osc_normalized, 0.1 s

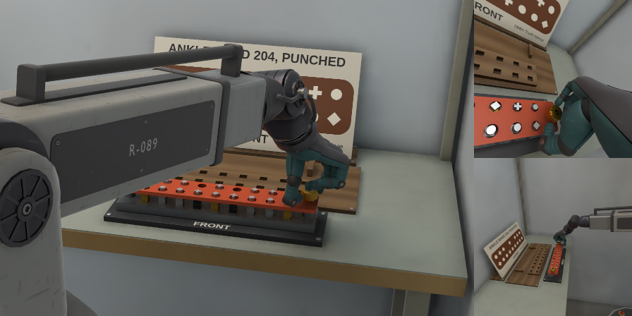R 721 15 46, -1 -1 -100, 97 -23 -1, 17, tips 17 23 105, 17 73 105, 7 36 85, -9 31 77, -18 31 68. Base. Camera -280 -465 604, 78 48 -41, 53 -84 3

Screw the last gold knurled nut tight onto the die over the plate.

[0.003, -0.002, -0.003, -0.001, -0.003, 0.301, 0.64, 0.000, 0.000, 0.000, 0.000, 0.000, 0.000, 0.000, 0.000, 0.000, 0.000, 0.000, 0.000, 0.000, 0.000, 0.000, 0.000, 0.000, 0.000]
